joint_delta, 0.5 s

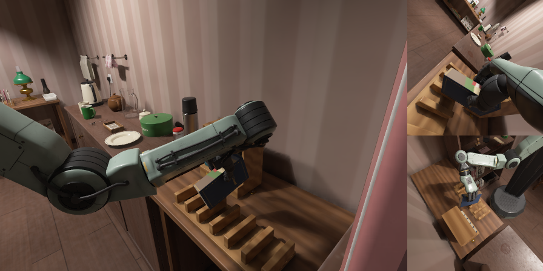R joints 51 37 71 48 -107 -101, 570 -357 153, 27 -1 -96, 47 88 12, 25, tips 21 34 149, 28 78 150, 6 78 150, -16 76 145. Torso joints 685. Camera 52 -573 525, 81 42 -40, 44 -90 -6

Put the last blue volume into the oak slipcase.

R519342738577611376485t501538485i499479492m501488495r500495499
